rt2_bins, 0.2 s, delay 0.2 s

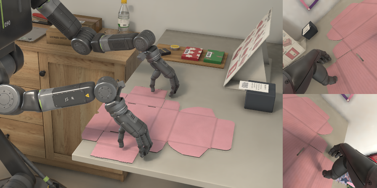R 610 -210 866, -9 0 -100, 100 3 -9, 60, tips 15 9 124, 21 84 125, 4 84 125, -12 85 122, -27 87 109. L 596 221 864, -9 0 -100, -100 -3 9, 60, tips 15 -9 124, 21 -84 125, 4 -85 125, -12 -85 122, -27 -87 109. Base. Camera 963 -1356 1680, -25 85 -46, 95 29 4

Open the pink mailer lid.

0 128 128 127 128 128 128 97 128 128 128 128 128 128 128 128 128 128 128 128 128 128 128 128 128 127 128 128 128 94 128 128 128 128 128 128 128 128 128 128 128 128 128 128 128 128 128 128
